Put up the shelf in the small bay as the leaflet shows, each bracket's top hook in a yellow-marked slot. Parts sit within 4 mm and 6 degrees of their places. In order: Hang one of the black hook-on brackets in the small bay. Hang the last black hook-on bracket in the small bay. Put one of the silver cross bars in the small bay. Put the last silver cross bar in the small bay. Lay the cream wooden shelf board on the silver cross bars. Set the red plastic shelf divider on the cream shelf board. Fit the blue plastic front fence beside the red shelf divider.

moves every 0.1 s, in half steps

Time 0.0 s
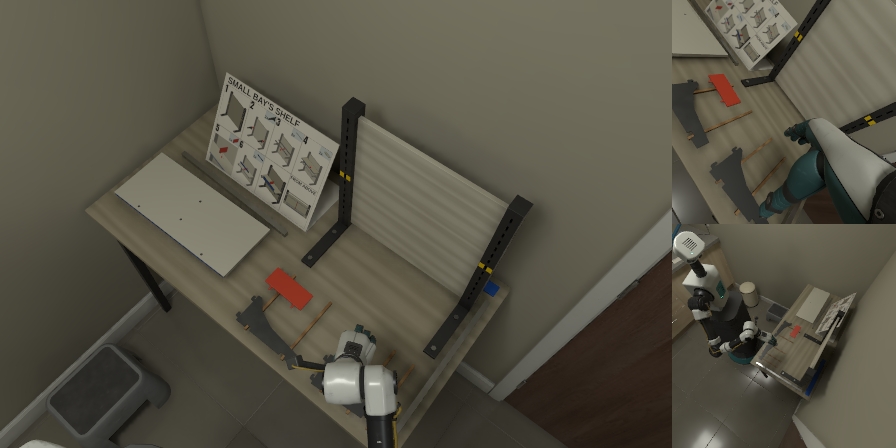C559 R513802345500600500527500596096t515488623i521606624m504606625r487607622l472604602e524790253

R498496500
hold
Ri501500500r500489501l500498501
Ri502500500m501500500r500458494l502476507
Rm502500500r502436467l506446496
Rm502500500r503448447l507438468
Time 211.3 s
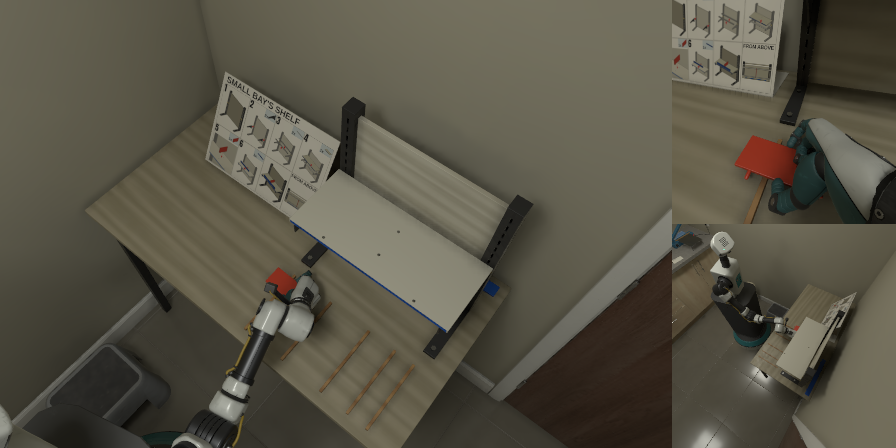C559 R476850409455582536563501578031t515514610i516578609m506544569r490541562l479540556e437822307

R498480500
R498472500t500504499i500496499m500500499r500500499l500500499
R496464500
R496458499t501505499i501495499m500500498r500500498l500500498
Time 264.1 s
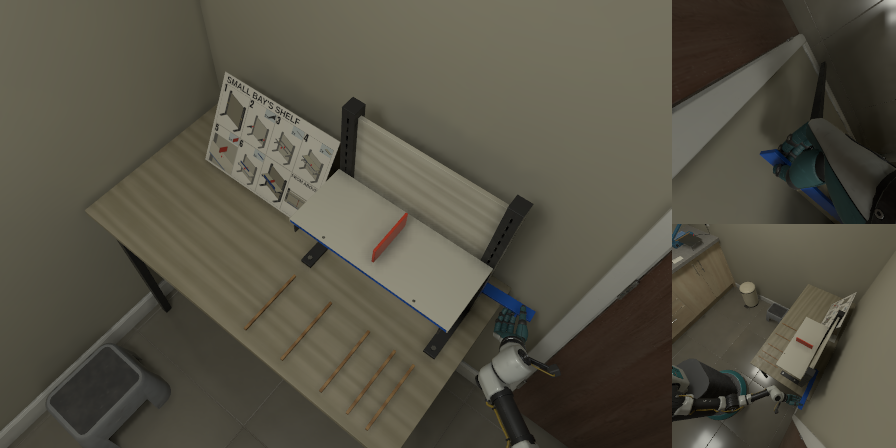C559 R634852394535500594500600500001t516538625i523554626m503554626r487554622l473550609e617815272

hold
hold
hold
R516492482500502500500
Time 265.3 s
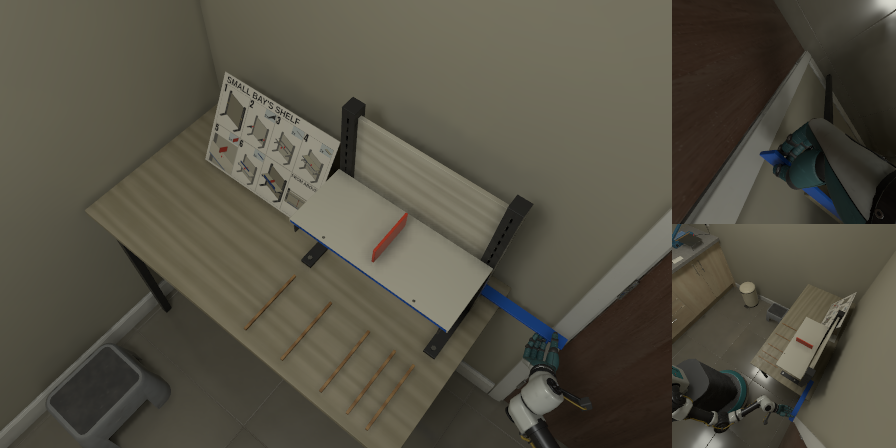C559 R651850374542500591500600500001t515537625i523554626m503554626r487554622l473550609e642821255

R543490438500508500500
R541490438500508500500
R539490439502508500500
R537490439502508500500
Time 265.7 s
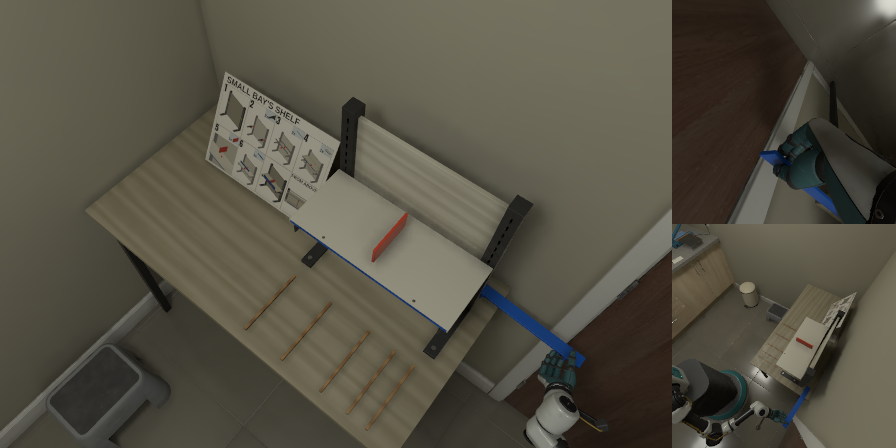C559 R661849360547500588501600500001t515537625i523554626m503554626r487554622l473550609e657817246

R535490439502508500500
R531490444500508502500
R526492452500506502500
R520492463500504500500
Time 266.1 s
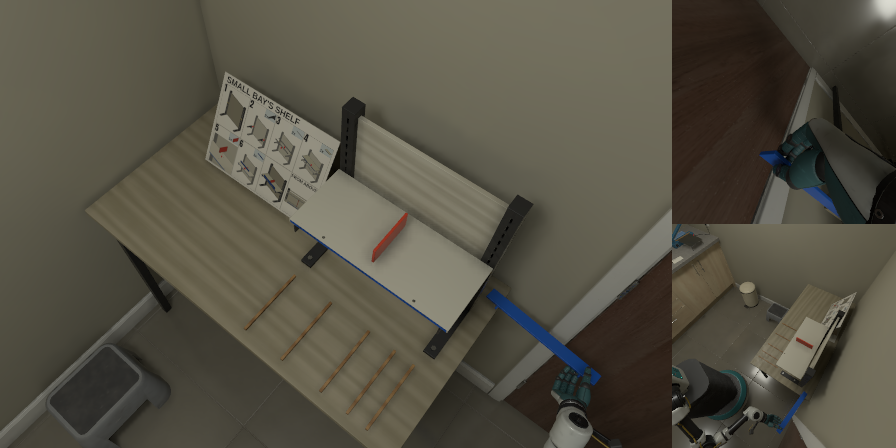C559 R667848349551500586500600500001t515537625i523554626m503554626r487554622l473550609e670806241

R513494474m501494497r501494497
R506494485502502500500
hold
hold
hold
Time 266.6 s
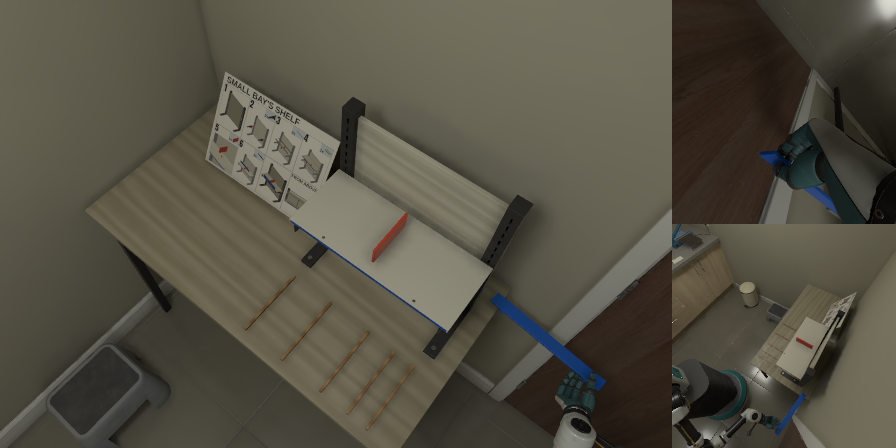C559 R668848347552499585500600501002t515537625i523553626m504554625r488554622l473550609e674802240

hold
hold
R498498500
hold
hold
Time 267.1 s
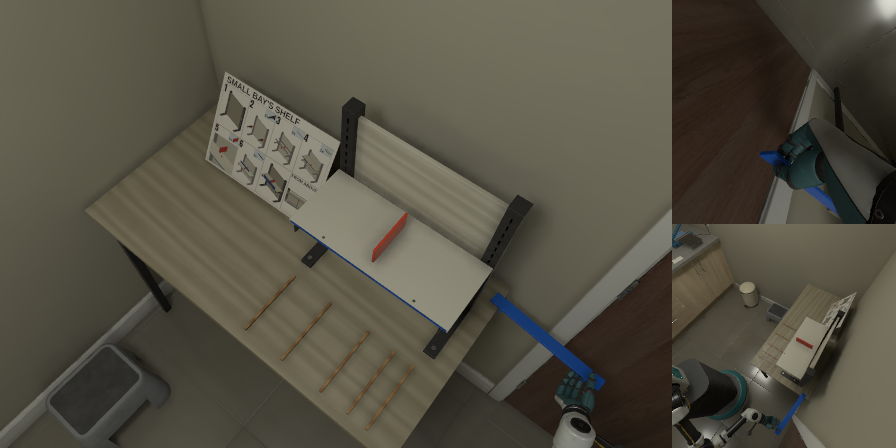C559 R668848347552499585500600501002t515537625i523553626m504554625r488554622l473550609e674803240

hold
R483484480
R467470460
R446460442501498496500
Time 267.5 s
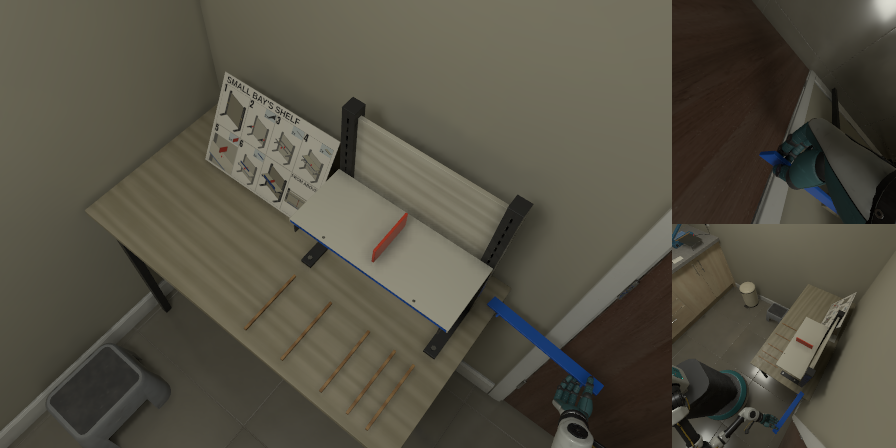C559 R664845342552499586501600501002t515537625i523553626m504554625r488554622l473550609e676799240

R430458436503494492500
R411454437503488490500
R400446442503486490500
R394434457503484492500
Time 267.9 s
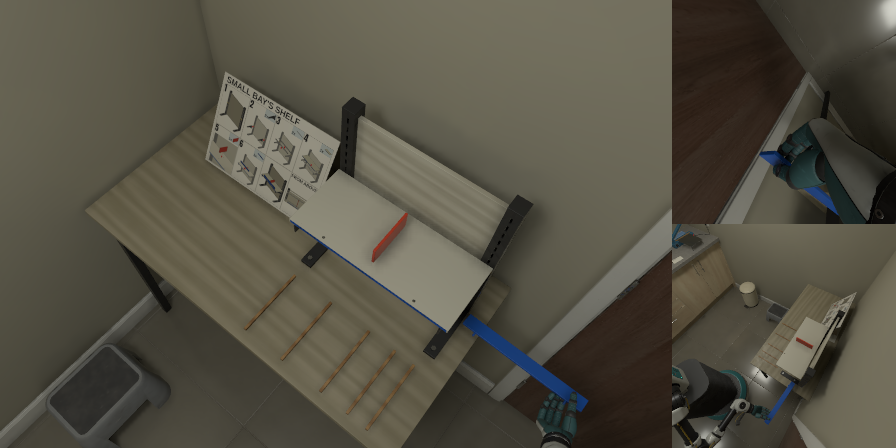C559 R646836330544495589508600502002t515537625i523553626m504554625r488554622l473550609e674806233

R389428470501482496500
R391420481500480498500
R394416489498480500500
R399410495498480500500
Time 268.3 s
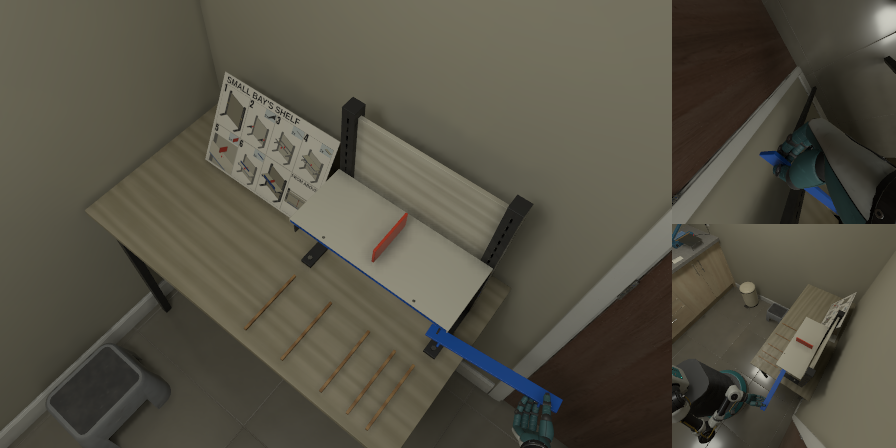C559 R627822327534495594508600502002t515537625i523553626m504554625r488554622l473550609e653826229

R401406496498478498500
R405404498500476500500
R411400499500478502500
R422390504503482506500
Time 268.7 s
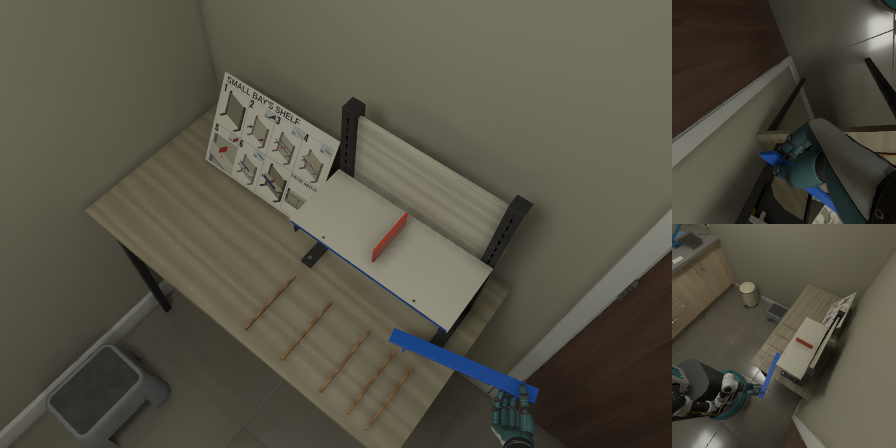C559 R608803327519497598507600502002t515537625i523553626m504554625r488554622l473550609e620836236

R435386508507486509500
R460390517511500511500
R481398525513516510500
R500422530511530509500
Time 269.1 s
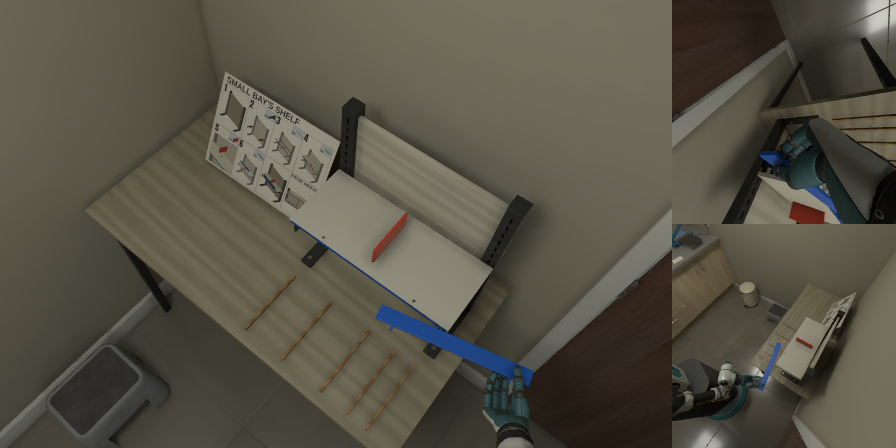C559 R599780332521491597501600509002t515537625i523553626m504554625r488554622l473550609e596829251

R510448531507536505500
R512470531502538502500
R510480531500536500500
R500498528498530500500
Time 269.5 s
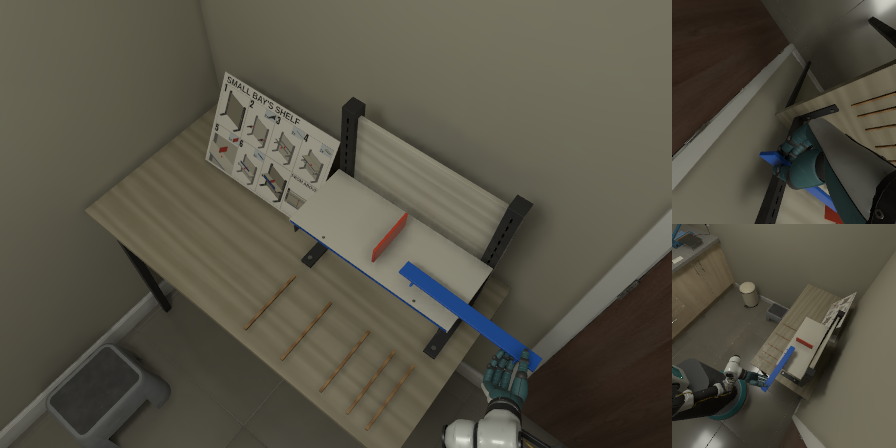C559 R602775338545491589502600509002t515537625i523553626m504554625r488554622l473550609e588822261

R493512527498522500500
R483526522
R480530517
R485522508
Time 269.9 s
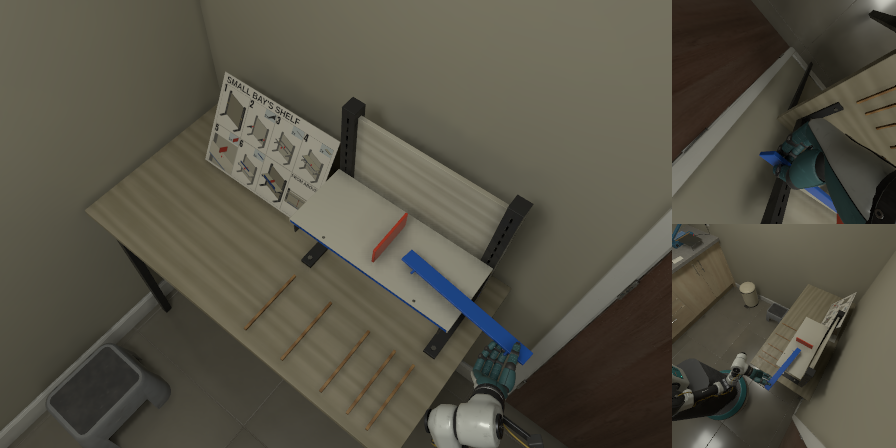C559 R599780343551492586503600508002t515537625i523553626m504554625r488554622l473550609e586821261

R492506501502500502500
hold
hold
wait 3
R501494496500500500500
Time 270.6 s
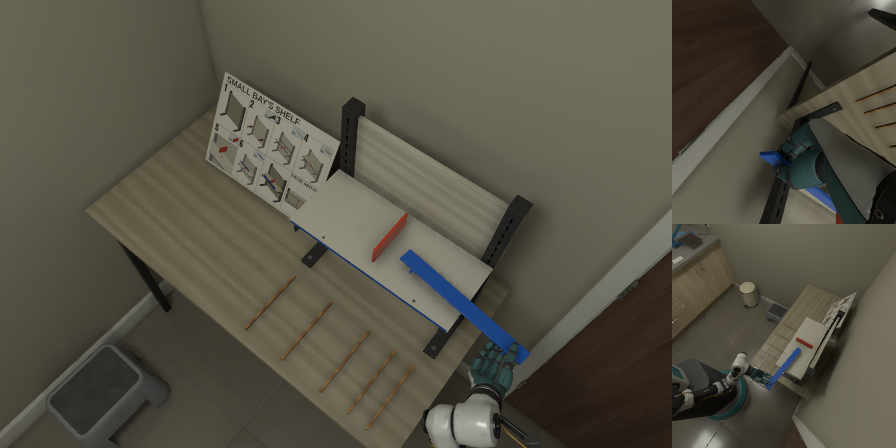C559 R598781343551492585502600508002t515537625i523553626m504554625r488554622l473550609e585821260

hold
hold
hold
R498504496
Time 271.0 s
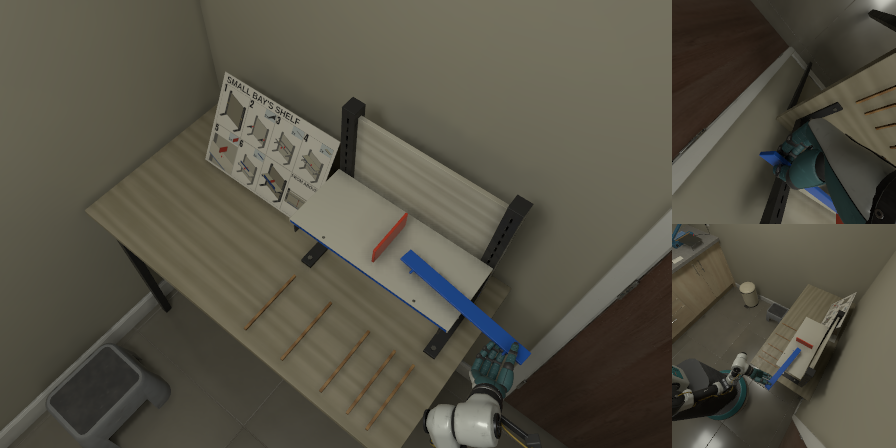C559 R599781343551492586502600508002t515537625i523553626m504554625r488554622l473550609e586821260

R498510496502500500500
R498514498
R500512498504500500500t503525489m501494497r501494497
R500510498
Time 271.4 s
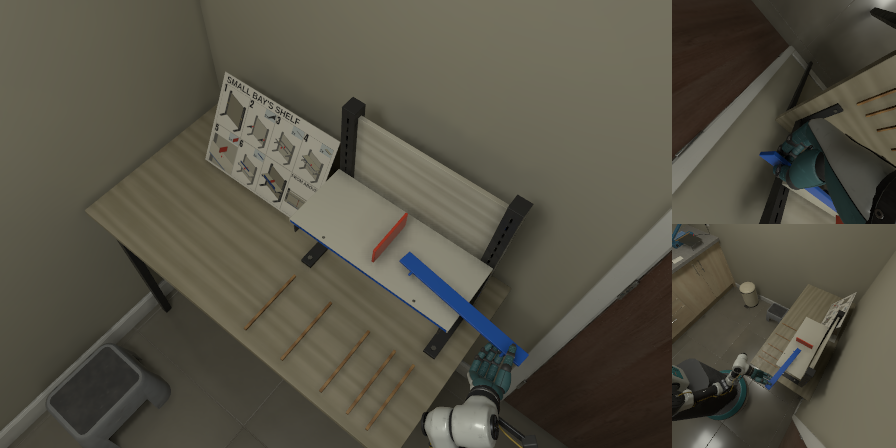C559 R599784343551491585503600509002t515537625i523553625m504554625r488554622l473550609e586823258

R500506496
R498504496
R498504496
Rm500495498
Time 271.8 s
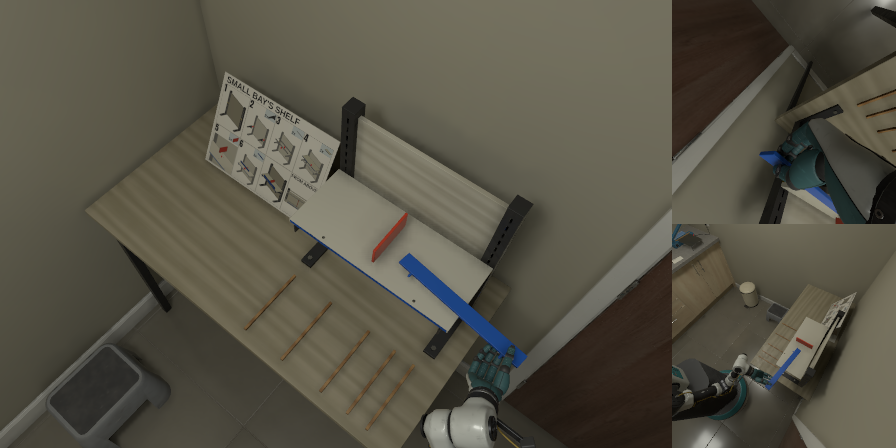C559 R598786343551490585503600509002t516537625i523553625m505554625r488554622l473550609e587824257

Rt502519493i498490496m500496498r500496498
Rt501507498i499497499m500499499r500499499
Rt500499500i500501500m500501500r500501500l500501500
Rt500497500i501503500m500503500r500503500l500503500
R500496498t500495500i501505500m500505500r500505500l499505500
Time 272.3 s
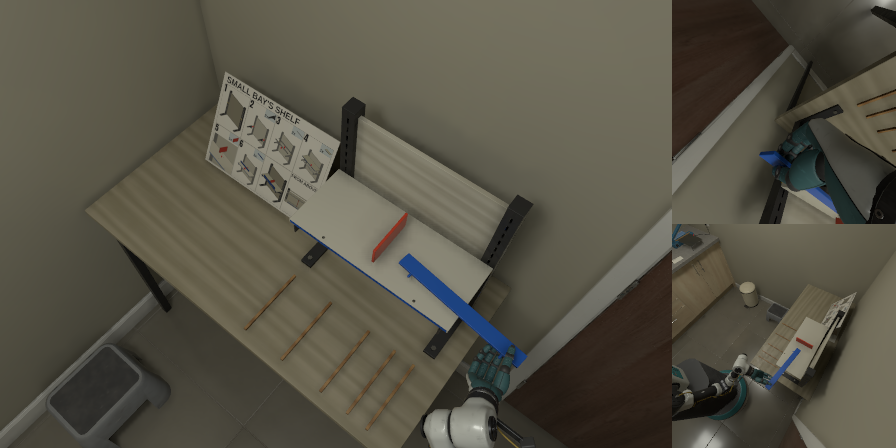C559 R598786343551490585503600509006t516535625i523555626m505556625r488556622l473551609e587824257

Rt500484499i501520500m500514500r500517500l500522500
Rt500487499i499517499m500514500r500514500l500520500
Rt500492499i498511499r500511500
Ri498502500l501506499
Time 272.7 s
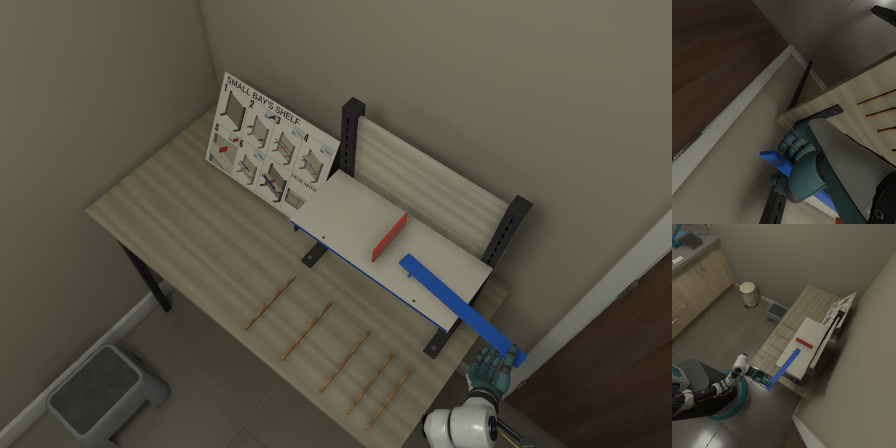C559 R598786343551490585503599510034t515522624i522572625m504571625r488571622l472572609e587824257

Rr500501500
R500496496
R500496488500494500500
R501498478500490500500
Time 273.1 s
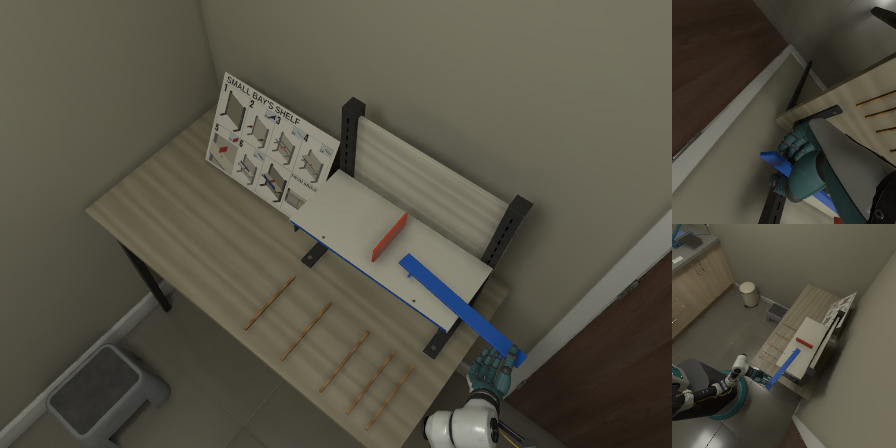C559 R598786342549490587502600510034t516522624i521572626m504571625r488572622l473574609e587824256

R504500465500484498500
R505500457500480498500
R506500451500476498500
R504500453500478498500
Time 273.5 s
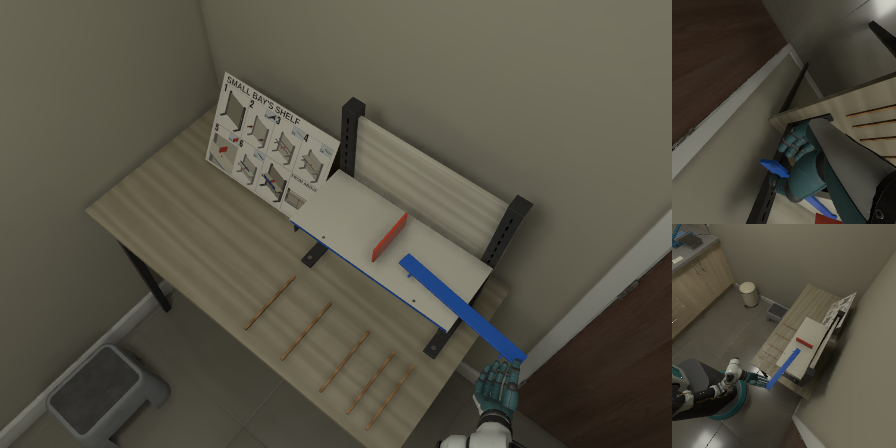C559 R599786334536490593502600510034t516522624i521572626m504571625r488572622l473574609e590829250

R502500468500486498500
hold
hold
R498496498502500500500
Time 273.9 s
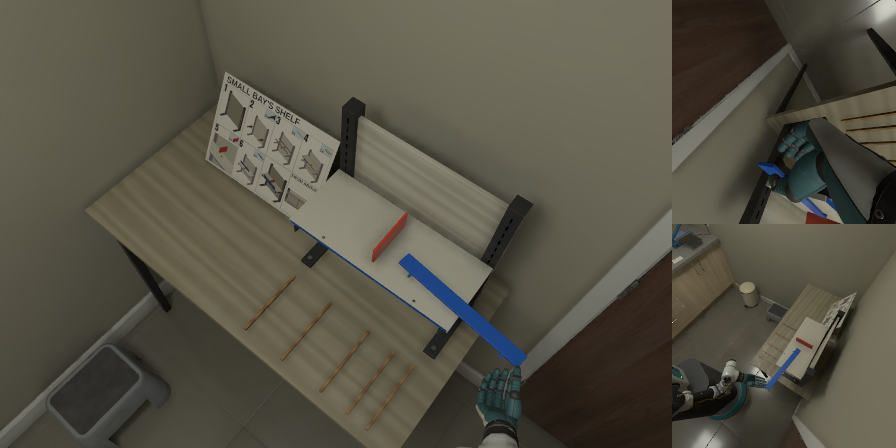C559 R599787332532490594502600510034t516522624i521572626m504571625r488572622l473574609e591831246

hold
R500496496
hold
Rt499499501i500501500
Rt499492502i500510502m500506501r500495498l500499500
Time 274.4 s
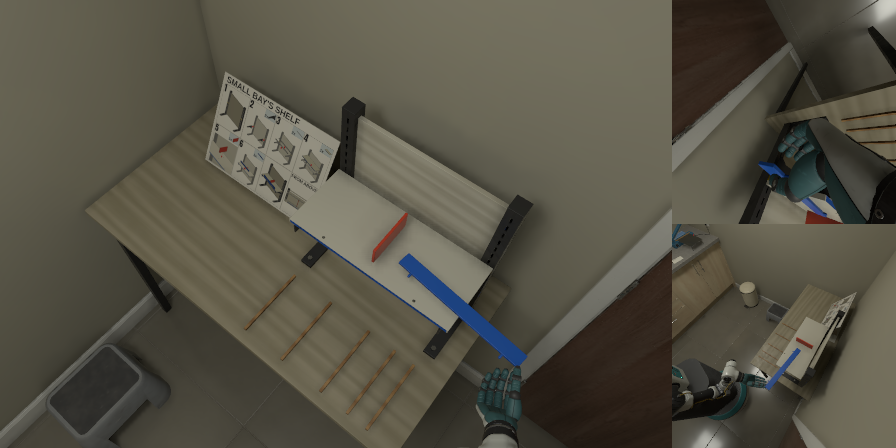C559 R599787332532489594502599510035t515521624i521572626m504571625r488572622l473574609e591831246

Rt499480502i501521502m500517502r501481486l502486496
Rt500472499i502529499m501528501r502470466l506468480
Rt501474497m502528499r502474453l506467462
Ri502514497m502519498r502488461l503481458
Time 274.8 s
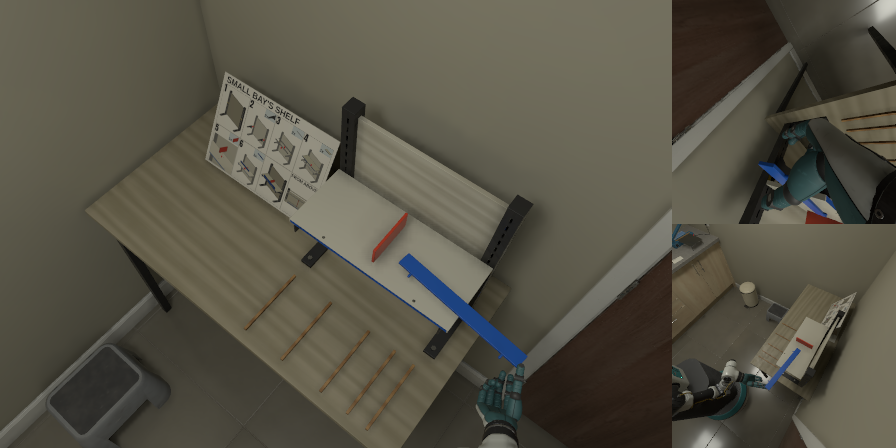C559 R599787332532489594503599510088t515496625i523600626m505597627r489542589l478543590e591831246

Rt500492498i501506498r501498478
Rl500501488
Rr500500497l500501495
Rl501500498
hold
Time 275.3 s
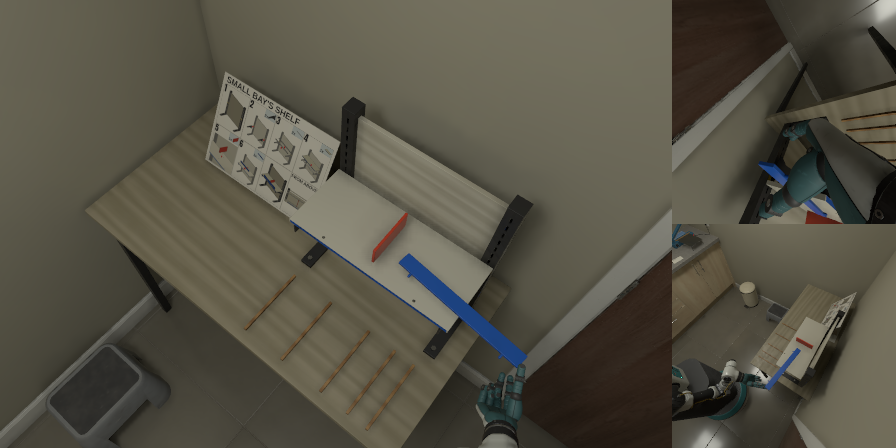C559 R599787332532489594502599510096t515488623i524604625m507606625r490540566l479539560e591831246

hold
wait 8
R490496499503496512500t500506502i500497501m500497500
R478494503507490525500t500517502i500488501m500488500
R467492508511486541500t500516501
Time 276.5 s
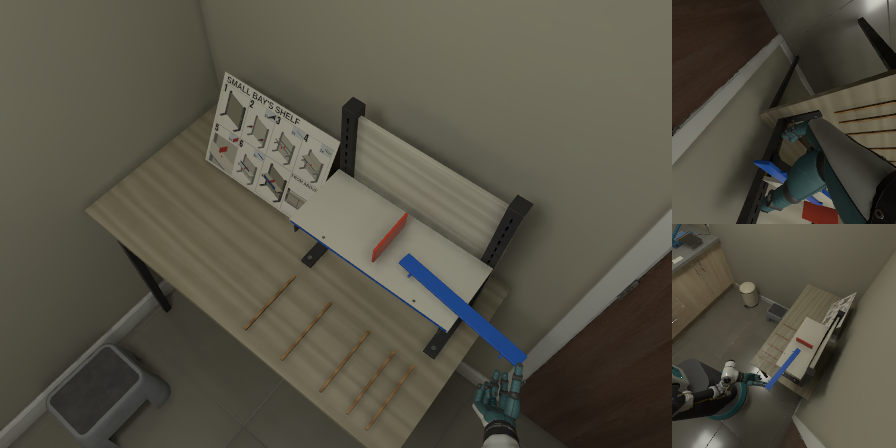C559 R596786333529490595491599513084t515498625i524596627m506599625r490540566l479539560e591831246

R459488511512482551500i500491499m500488500
R455482514515480557500t500507499i500492499m500488500
R456476518518478560500t500513500i500490500m500488500
R461470523518478560500t500515500i500488500m500488500
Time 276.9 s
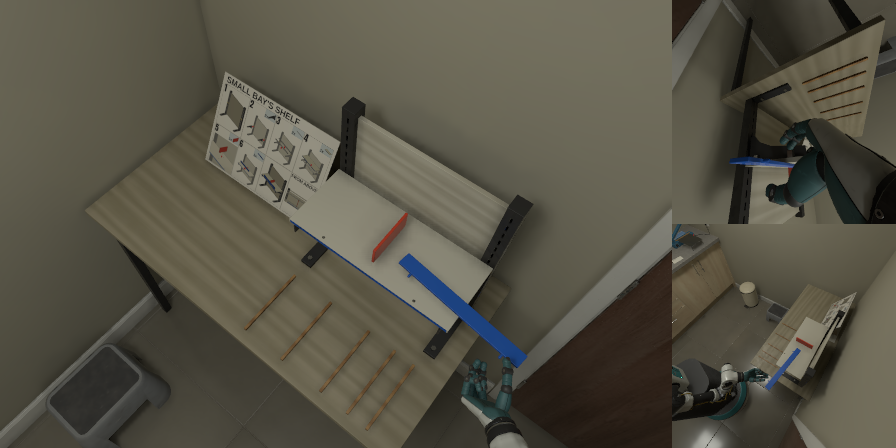C559 R587783337521489597451585520058t515512624i524585626m506584625r490540566l479539560e598831248

R467466526516478561500t500512500i500488500m500488500
R473462526516478561500t500509500i500488500m500488500
R477462525514476561500t500501500i500499500m500498500l500500499
R483464522509476559500t501509498i500496499m500496498r500501498l500500498
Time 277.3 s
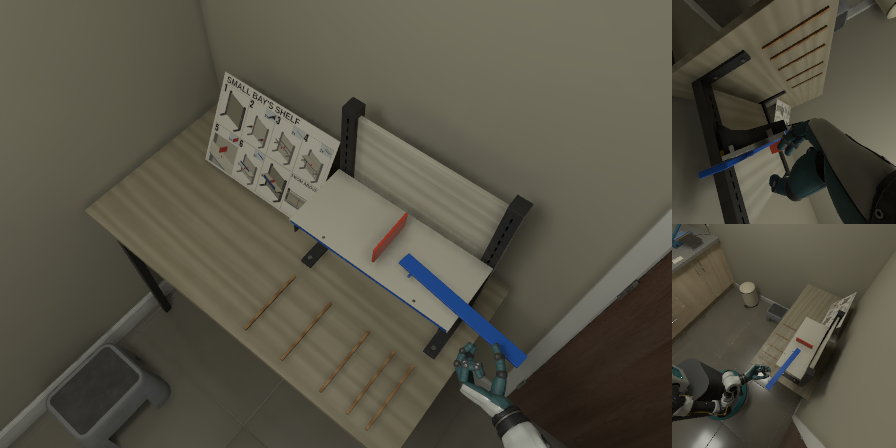C559 R582776343511487598419556517038t515521624i524574626m506574626r490540566l479539560e622829254

R488466520504476560500t500500499m500498500r500501500l500500499
R494470517497480557500t501508499i499492499m500493499r500500499l500500499
R498472516493484553500t500498501i500498501m500498501r500500501l500500501
R502474516484490550500t500505499i500499500m500498499r499500500l500500501
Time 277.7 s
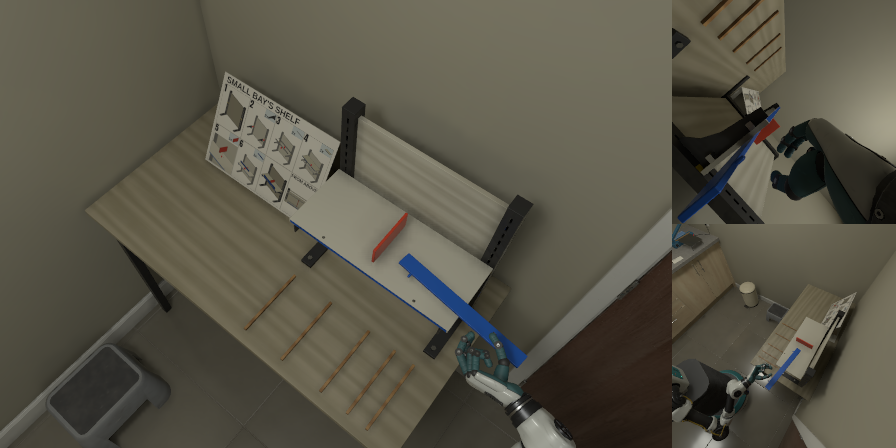C559 R582771347504493600402520505028t516526624i523569625m506569625r490540566l479539559e651814258

R506476515478496549500t499497501i501501501m500501501r500500501
R508476513470502550500
R509478511466508551500
R511478509462512551500
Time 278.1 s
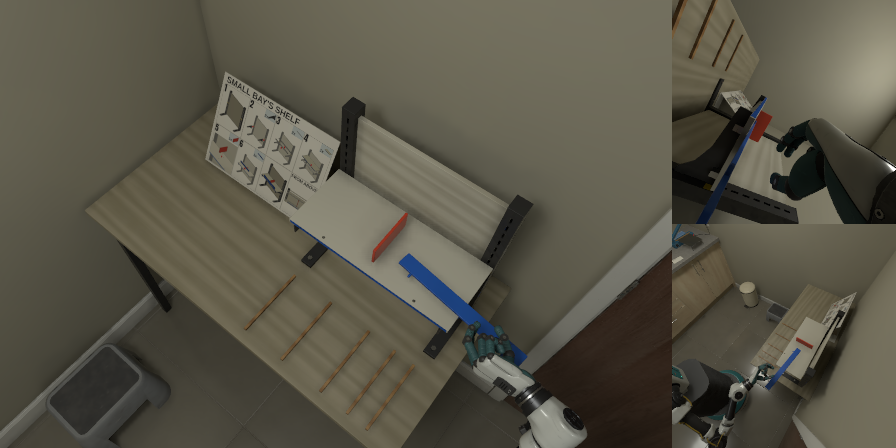C559 R584768349505515599401487507031t515524624i524570626m506570626r490540566l479539560e663800261

R513478508462516549500
R513478508460520549500
R513480506458520548500
R513482504458522548500
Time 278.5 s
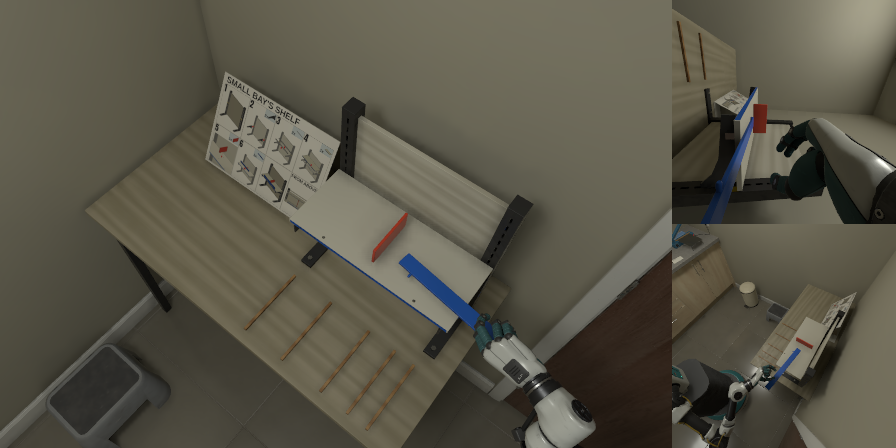C559 R587766351507545589412460527031t515524624i524570626m506570626r490540566l479539560e663795265

R515482504459522545500
R513484504459524545500
R515484504459524543500
R513488504457524546500
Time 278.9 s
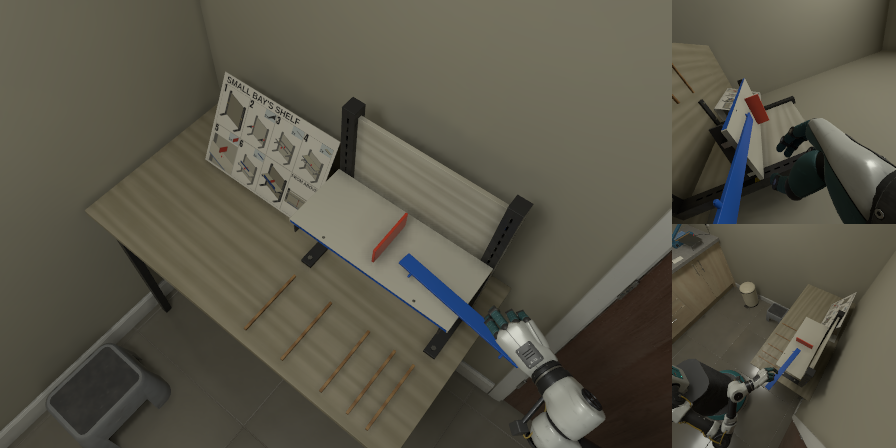C559 R590765352502570572434447553031t515524624i524570626m506570626r490540566l479539560e659794270

R515490504459524543500
R517492504459526543500
R517492504459526541500
R515496506457526542500
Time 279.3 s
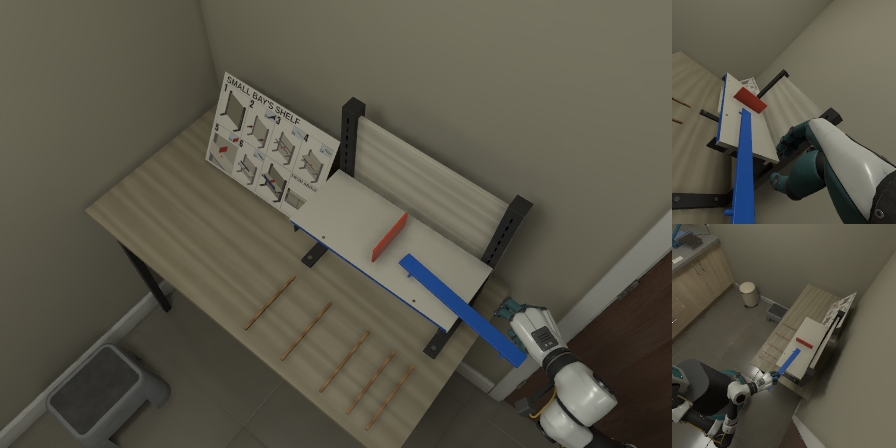C559 R593765352490585552459449575031t515524624i524570626m506570626r490540566l479539560e657790274

R513498508457526542500
R513502508457526542500
R515504508457528542500
R517506508457528540500
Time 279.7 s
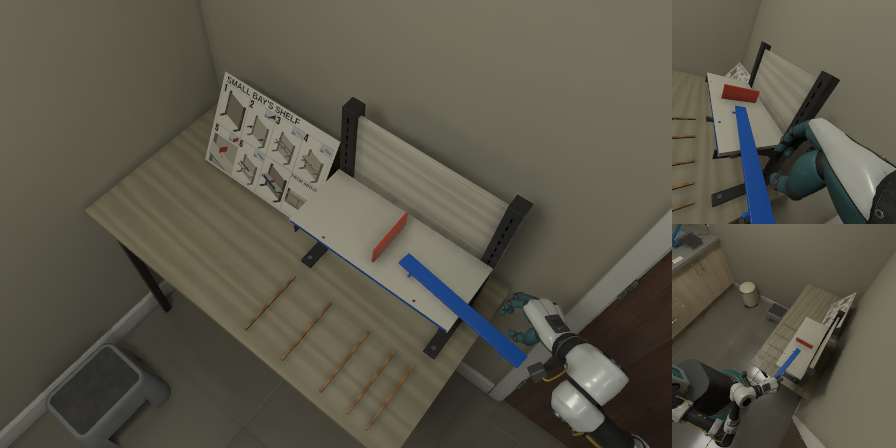C559 R596766353471591529487467593031t515524624i524570626m506570626r490540566l479539560e655787276

R515508508454528538500
R515508508454526538500
R513510508454526538500
R515512508454526536500
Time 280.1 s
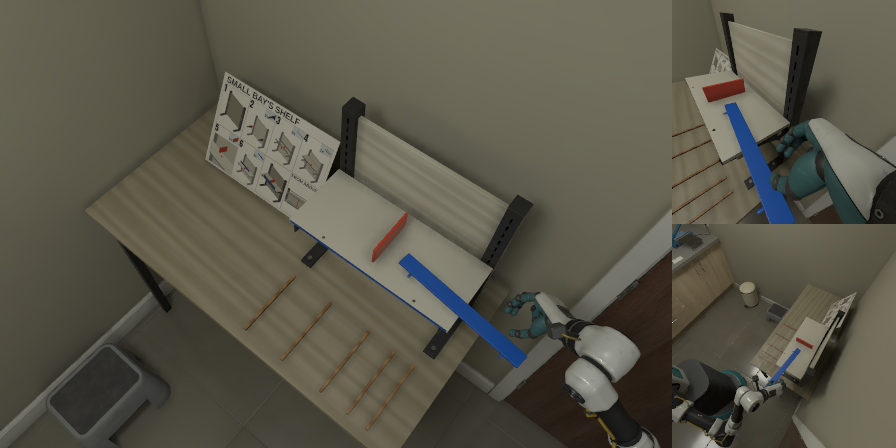C559 R598769355447585505513502599031t515524624i524570626m506570626r490540566l479539560e655784278

R515512508454526536500
R515514510452526536500
R515514510452528534500
R515516508452526534500
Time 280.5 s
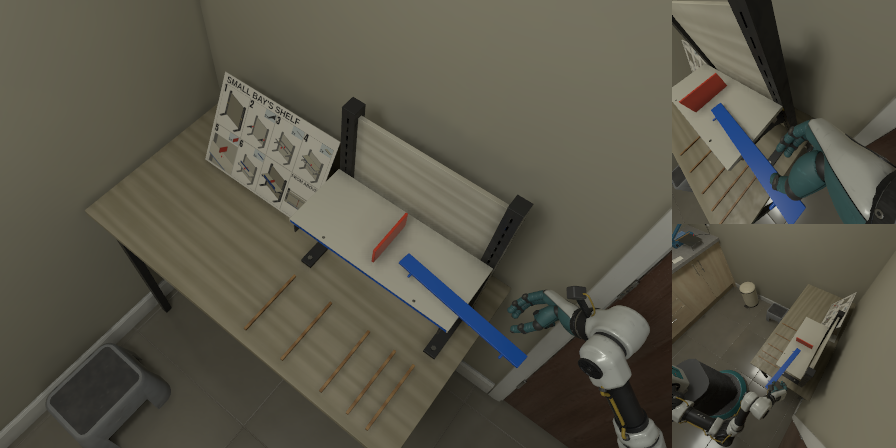C559 R601772357427568491525539588031t515524624i524570626m506570626r490540566l479539560e654782280

R513516506452526534500
R513516506452526534500
R513516506450526533500
R511520509450524533500
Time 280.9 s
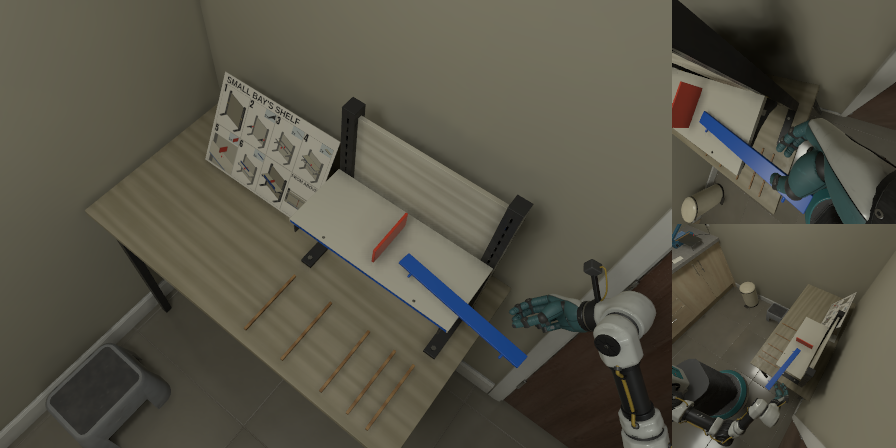C559 R603775359411544486526573564031t515524624i524570626m506570626r490540566l479539560e654780280

R509520509450524533500
R505526509447524531500
R501530510447522531500
R491532509447520529500
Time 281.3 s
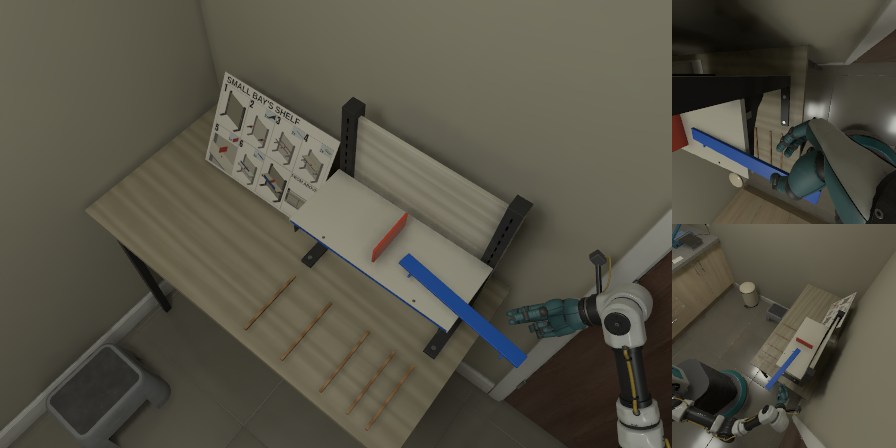C559 R604781362402518489514595529031t515524624i524570626m506570626r490540566l479539560e650780282

R485530508449518529500
R472524505457516524500
R462518503468512516500
R451508498483506508500
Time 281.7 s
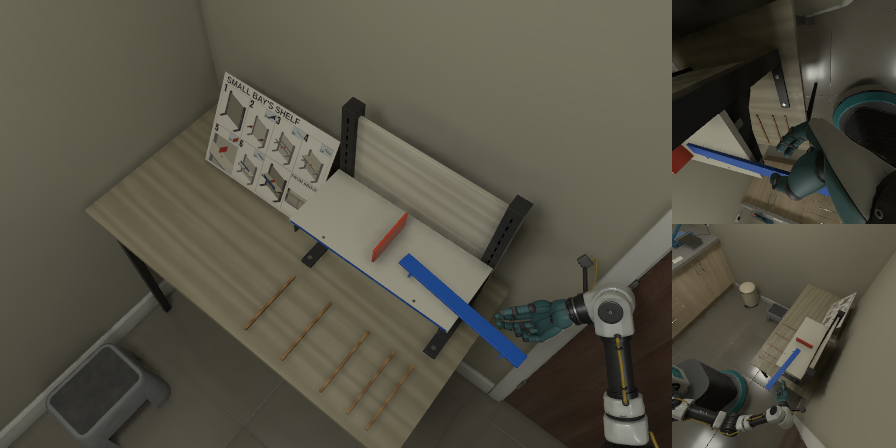C559 R599785364400502496502600503031t515524624i524570626m506570626r490540566l479539560e645782285

R449500496
R467496494
hold
R500496496
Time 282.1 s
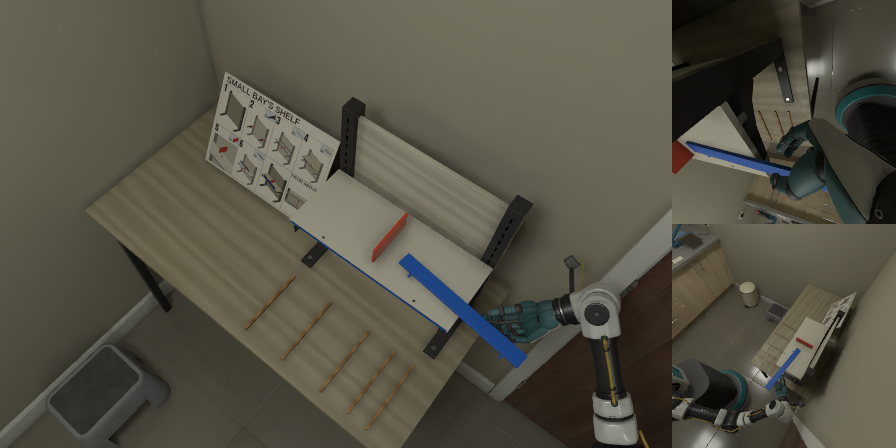C559 R592785363400500497500600500031t515524624i524570626m506570626r490540566l479539560e642784285

hold
hold
R489496495500498500500
R479496497500494500500
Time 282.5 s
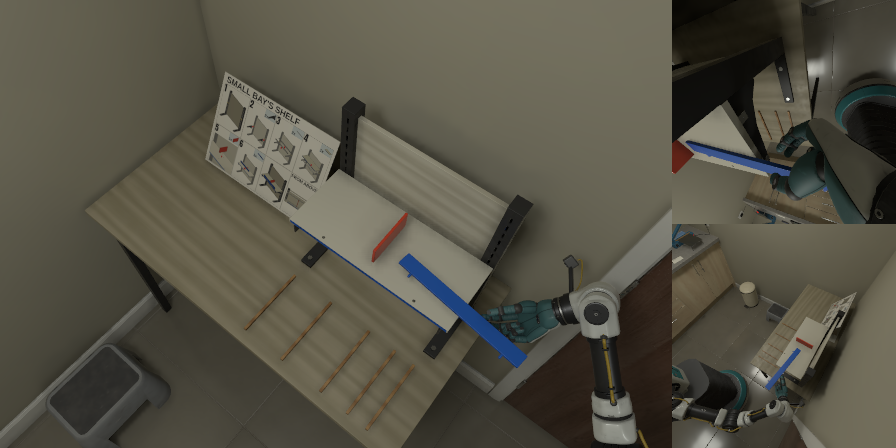C559 R591785363400500496500600500031t515524624i524570626m506570626r490540566l479539560e641784286

R475496497500492500500
R475496497502492500500
R479496495502494500500
R481496496500494500500
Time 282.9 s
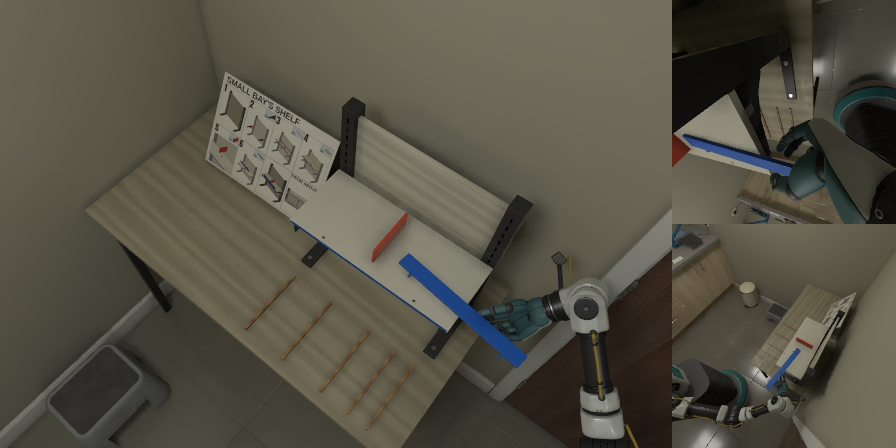C559 R586785363400500491500600501031t515524624i524570626m506570626r490540566l479539560e636784288

R485496496
R485496496500496500500
R487496496
R489496495502496500500t500501500i500498500m500499500
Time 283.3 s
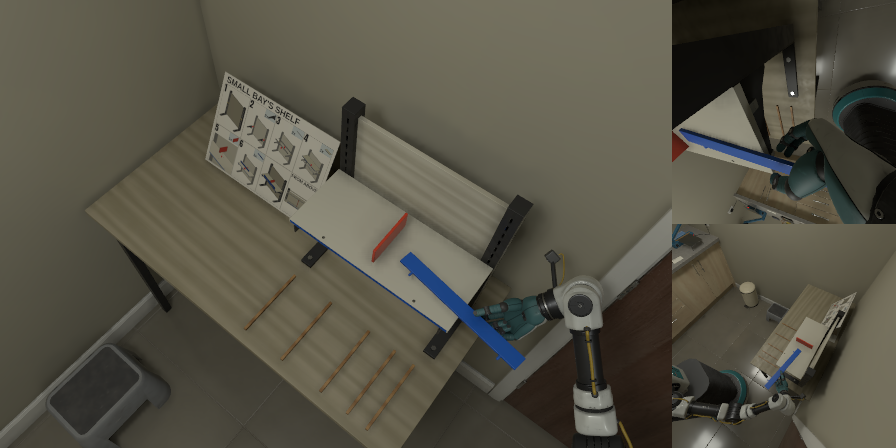C559 R584785363401500488500600500031t515524624i524570626m506570626r490540566l479539560e633783289

R491496495t501507499i499495499m500496499r500500499l500500499
R494496497500498500500t500504500i500497500r499500500l501500500
R496496497t501508499i499495499m500496499r500500499l500500499
Rt500499500i501500500m500500501r500500501l500500501
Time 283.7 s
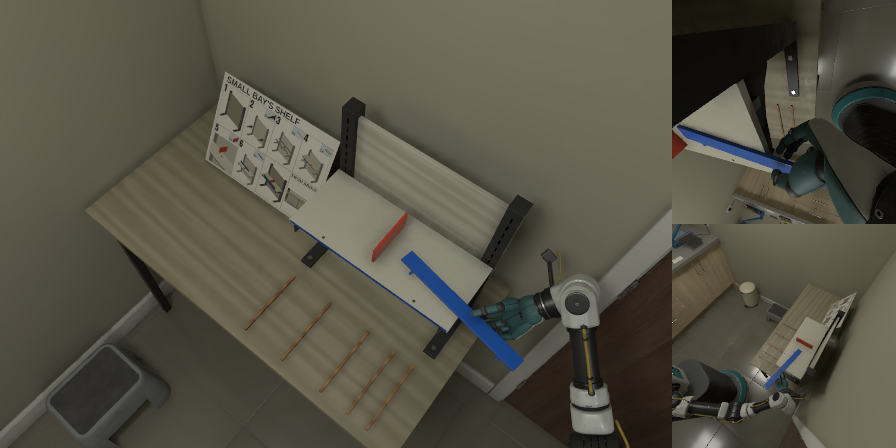C559 R583785363401500487500600500020t515530624i523565625m506566625r490540566l479539559e631783290

Ri500501500
Rt499502500i500496500m500496500
Rt500503500m500494499
Ri500495500
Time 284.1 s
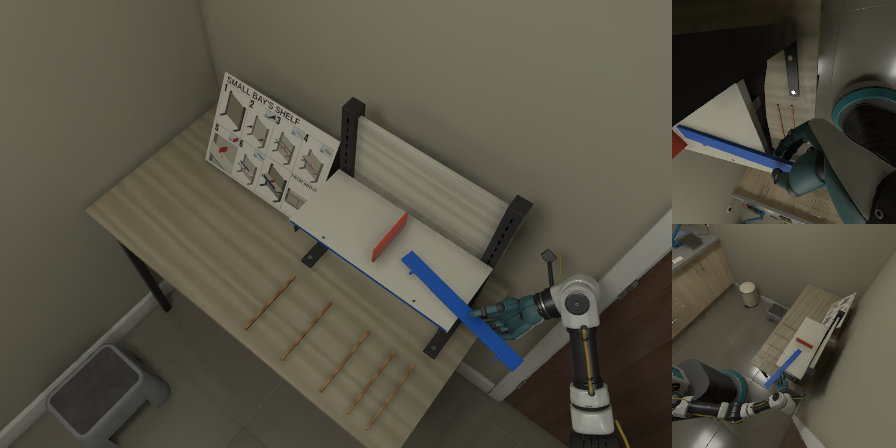C559 R583785363401500487500600500016t515531624i524562625m506562625r490540567l479539560e631783290

Rt500503500i500495500m500495500
Rt500503500i500496500m500496500r500500499
Ri500495500m500496500
Rt500503500i500495500m500495500
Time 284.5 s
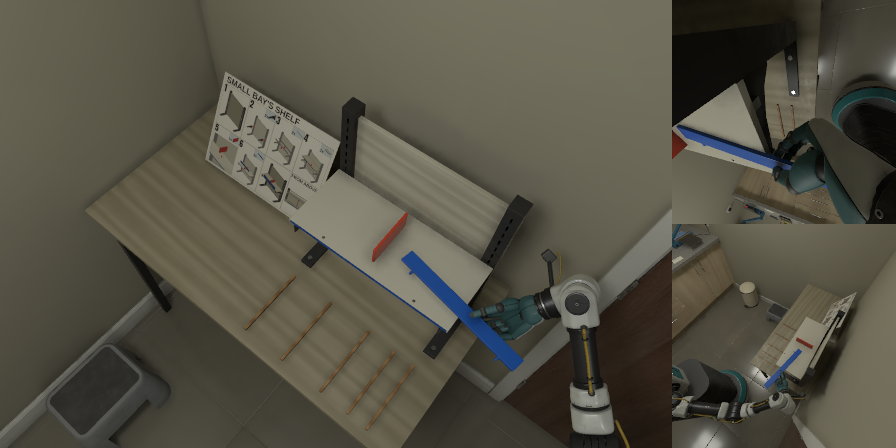C559 R583785363401500487500600500008t515534624i524557625m506557625r490540566l479539560e631783290

Rt500503500i500495500m500496500
Rt500503500i500499500m500495500
Rt499500500i500499500m500499500
Rt501508497i499495498m499496498r500500499l500500498
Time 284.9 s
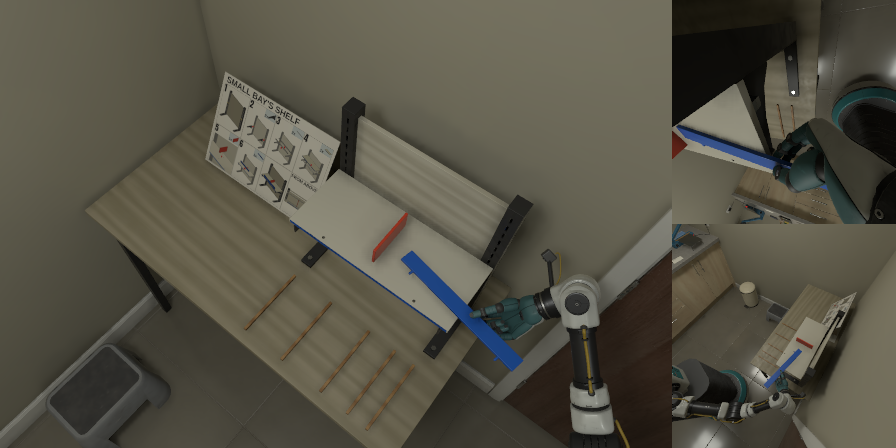C559 R583785363401500487500600500005t515535624i524555626m507555626r490540566l479539560e631783290

Rt501516494i498491496m499493495r500500497l501500497
Rt502520492i497489495m499491494
Rr500500497l501501497
Rm499491496r500500497
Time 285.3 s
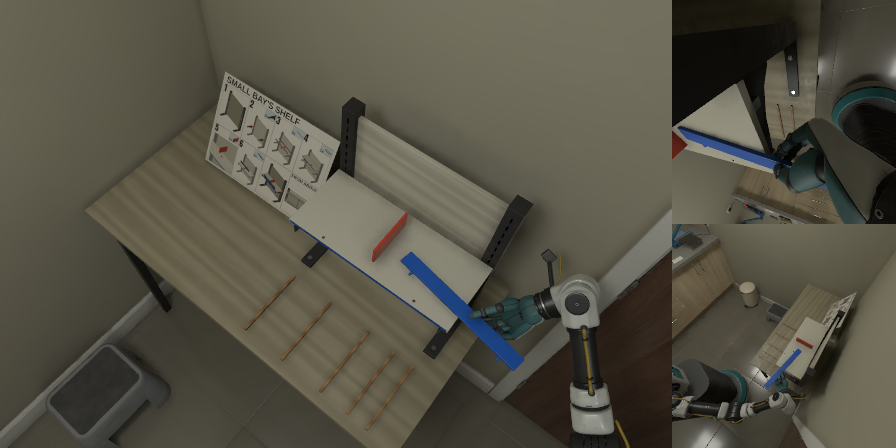C559 R583785363401500487500600500002t515537623i523554625m506554624r490540563l479539557e631783290

Ri498489496l501500498
Rr500500497l500500498
hold
Rr500500497l500500498
hold
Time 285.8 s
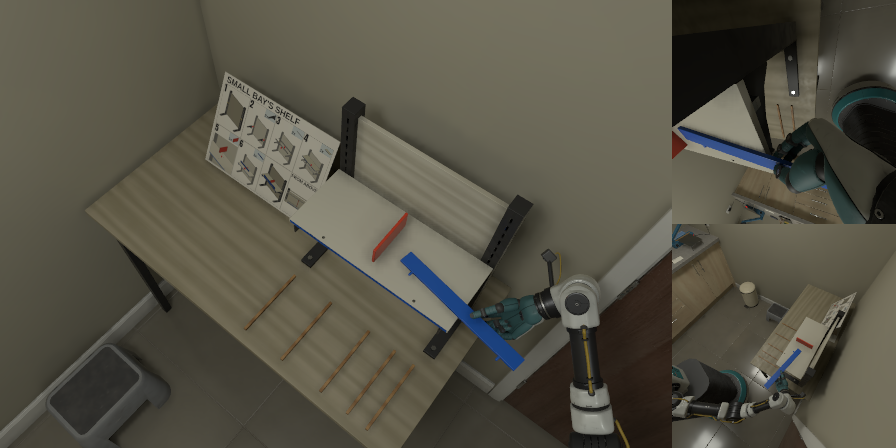C559 R583785363401500487500600500002t515537623i524554625m505554625r491540559l479540553e631783290

R500482496500502500500r500501498l500501498
R499458494500506500500
R497434494504512500500
R494424497508514497500r499501499l500501499
